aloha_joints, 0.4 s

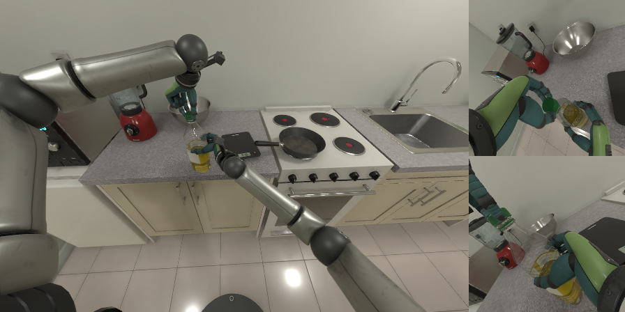R joints 49 -3 -62 79 3 -30 113, 592 278 142, 11 95 -28, 99 -8 10, 66, tips 15 3 124, 20 85 125, 4 84 125, -12 81 121, -27 83 109. L joints 112 43 -97 94 70 -107 102, 590 291 277, 0 -1 -100, -51 -86 1, 29, tips 15 -23 124, 24 -67 126, 6 -66 125, -10 -43 56, -22 -42 51. Camera 131 19 547, 71 17 -68, 23 -97 0
[1.947, 0.755, -1.688, 1.632, 1.225, -1.869, 1.785, 0.30, 0.015, -0.023, 0.124, 0.024, -0.067, 0.126, 0.006, -0.066, 0.125, -0.010, -0.043, 0.056, -0.022, -0.042, 0.051, 0.847, -0.049, -1.086, 1.375, 0.053, -0.519, 1.979, 0.69, 0.015, 0.003, 0.124, 0.020, 0.085, 0.125, 0.004, 0.084, 0.125, -0.012, 0.081, 0.121, -0.027, 0.083, 0.109]

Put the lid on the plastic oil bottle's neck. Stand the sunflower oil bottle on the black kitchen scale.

[1.937, 0.847, -1.656, 1.717, 1.196, -1.709, 1.517, 0.14, 0.017, -0.044, 0.119, 0.022, -0.055, 0.123, 0.006, -0.059, 0.123, -0.010, -0.042, 0.056, -0.021, -0.041, 0.051, 0.848, -0.049, -1.085, 1.375, 0.055, -0.520, 1.980, 0.54, 0.017, 0.021, 0.124, 0.020, 0.075, 0.125, 0.004, 0.080, 0.125, -0.013, 0.079, 0.121, -0.027, 0.083, 0.109]
